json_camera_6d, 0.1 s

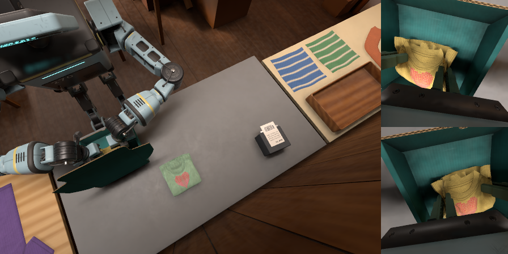R -423 139 887, 16 23 96, 85 -52 -2, 7. L -323 91 906, -20 43 88, 84 -38 38, 8. Base. Camera 956, 2 -34 -94
{"right": {"position": [-0.423, 0.139, 0.887], "rotation": [-0.498, -0.821, 0.279, 0.851, -0.524, -0.021], "gripper": 0.007}, "left": {"position": [-0.323, 0.091, 0.906], "rotation": [-0.497, -0.818, 0.289, 0.843, -0.377, 0.384], "gripper": 0.008}, "base": [0.000, 0.000, 0.000]}

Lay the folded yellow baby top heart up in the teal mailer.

{"right": {"position": [-0.428, 0.138, 0.900], "rotation": [-0.498, -0.821, 0.279, 0.852, -0.524, -0.021], "gripper": 0.006}, "left": {"position": [-0.326, 0.089, 0.920], "rotation": [-0.498, -0.818, 0.289, 0.843, -0.378, 0.383], "gripper": 0.005}, "base": [0.000, 0.000, 0.000]}
